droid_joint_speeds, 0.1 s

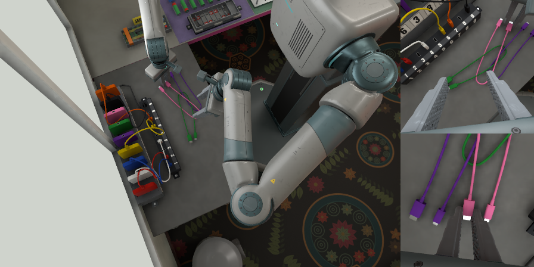R joints 71 44 -105 113 65 -70 -38, 492 -223 13, 0 0 -100, 92 40 0, 16. L joints 77 25 -94 140 50 -88 78, 439 9 195, 34 -25 -91, -59 -81 0, 64. Torso joints 802. Base. Camera 609 388 1226, -12 -27 -96, -91 42 0

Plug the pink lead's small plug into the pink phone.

[0.09, 0.02, 0.04, 0.13, 0.07, -0.11, 0.06, 1.00, 0.00, 0.00, 0.00, 0.01, 0.00, 0.00, 0.01, 0.50, 0.001, 0.000, 0.000, 0.00]
